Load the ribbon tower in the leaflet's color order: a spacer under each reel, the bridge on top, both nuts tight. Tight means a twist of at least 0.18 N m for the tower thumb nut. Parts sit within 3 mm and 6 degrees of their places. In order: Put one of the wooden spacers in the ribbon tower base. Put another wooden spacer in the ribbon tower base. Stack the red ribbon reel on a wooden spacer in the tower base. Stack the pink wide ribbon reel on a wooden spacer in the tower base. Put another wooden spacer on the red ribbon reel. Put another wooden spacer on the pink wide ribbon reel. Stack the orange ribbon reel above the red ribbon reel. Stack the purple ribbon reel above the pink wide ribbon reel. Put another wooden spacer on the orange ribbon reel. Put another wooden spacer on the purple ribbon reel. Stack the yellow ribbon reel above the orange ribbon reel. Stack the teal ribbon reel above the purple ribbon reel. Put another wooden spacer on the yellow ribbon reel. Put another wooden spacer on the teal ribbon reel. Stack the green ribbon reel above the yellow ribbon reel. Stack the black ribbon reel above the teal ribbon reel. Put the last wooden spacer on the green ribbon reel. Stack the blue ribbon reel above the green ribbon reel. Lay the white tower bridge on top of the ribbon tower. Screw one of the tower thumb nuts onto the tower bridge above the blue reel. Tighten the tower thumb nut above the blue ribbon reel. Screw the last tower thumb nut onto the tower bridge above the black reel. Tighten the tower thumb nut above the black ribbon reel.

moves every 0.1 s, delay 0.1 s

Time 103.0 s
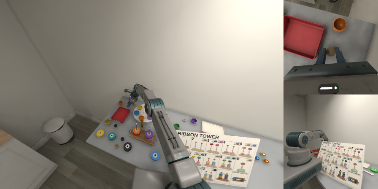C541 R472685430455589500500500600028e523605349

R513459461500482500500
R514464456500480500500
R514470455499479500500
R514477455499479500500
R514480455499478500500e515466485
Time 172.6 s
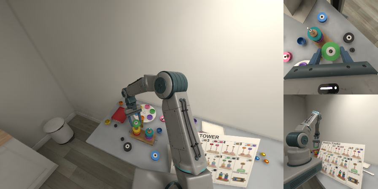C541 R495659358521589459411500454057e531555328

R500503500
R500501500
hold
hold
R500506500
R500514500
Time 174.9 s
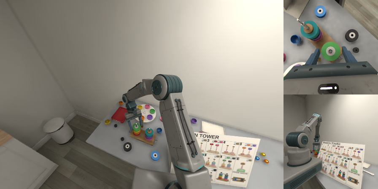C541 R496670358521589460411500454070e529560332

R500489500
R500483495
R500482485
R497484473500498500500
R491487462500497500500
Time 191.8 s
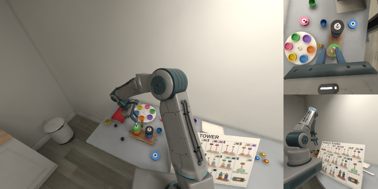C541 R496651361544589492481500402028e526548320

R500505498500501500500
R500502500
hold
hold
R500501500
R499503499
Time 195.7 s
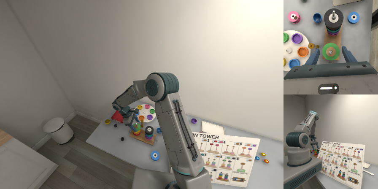C541 R496667358544589490478500403070e523554326

R504485494e509490493
R511480484500502500500
R518479473500503500500
R524479462500504500500
R527486455500505500500
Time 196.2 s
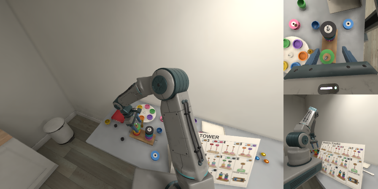C541 R501658351544589489475500403070e527548320

R530494452500506500500
R531505454499506500500
R532515457499505499500
R531527463499504499500
R529536470500503500500
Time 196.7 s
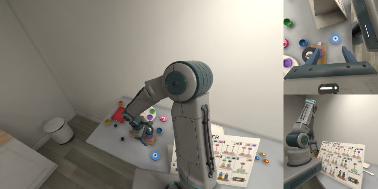C541 R517660328543589485467501406070e534536307

R524541477
R521541484500501500500
R516535489
R511527494500501500500
R506517497
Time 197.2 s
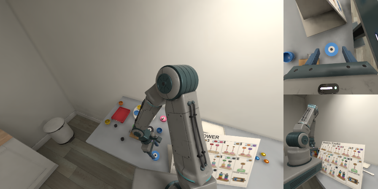C541 R527678319543589484464500407070e531543316

hold
hold
hold
R499509500
R499518500
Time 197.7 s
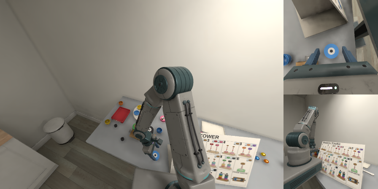C541 R528682318542589484464501407070e529546319

R499523500
R499520500
R499516500
R500511500
R500506500
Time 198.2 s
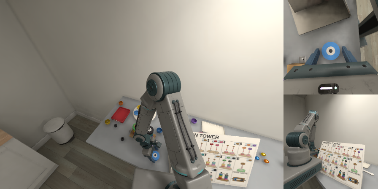C541 R528691318542589484464500407070e524553325

hold
hold
R500500500500500500460
R500500500500500500460
R500500500500500500460
R500500500500500500490
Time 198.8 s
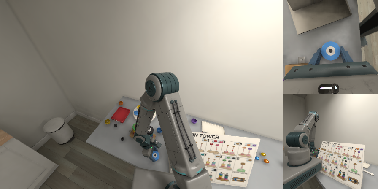C541 R528693318542589484464501407056e523555326

R501500500500500500490
R501500500500500500490
R501498500
R500489500
R500478500
R499466502500501500500
R497457504499503500500
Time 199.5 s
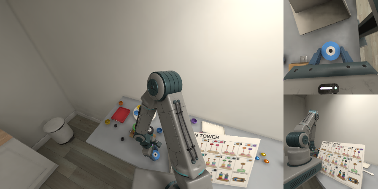C541 R528690318542589484464501407056e525551323

R492451510499506500500
R487449515500509500500
R481452522500513500500
R476456527499516500500
R472463532499518500500e506499501
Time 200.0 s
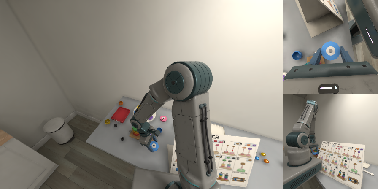C541 R523665324540589480453501412056e535537309

R469470535500519500500e502506510
R468477537500520500500
R467483538500520500500
R467490540500521500500
R467497539500520500500
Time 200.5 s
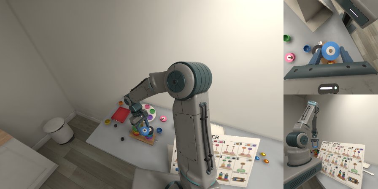C541 R508650341531589467427500432056e536540313

R472504535500517500500
R478509528500513500500
R487510518500508500500
R495508509
R499504503
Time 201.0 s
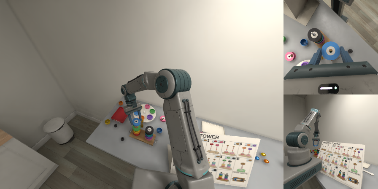C541 R496652357521589460411500453056e531551324

hold
hold
R501501500
R501503501
R501505501
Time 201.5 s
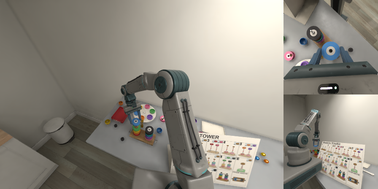C541 R495653358521589460411500454056e530552325

R500505501
R500505500
R500505500
R500506500
R500506500
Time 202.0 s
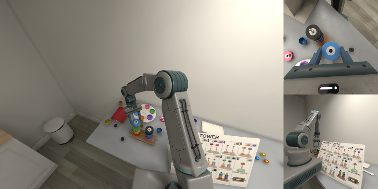C541 R495656358521589460411500454056e530553327

R500505500
R500505500
R500505500
R500504500
R501503500
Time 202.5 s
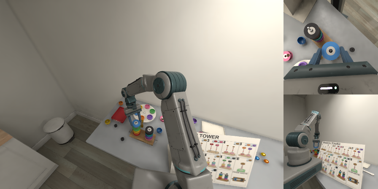C541 R495658358521589460411500454056e530554328

R501503500
R500503500
hold
hold
hold
R501506499
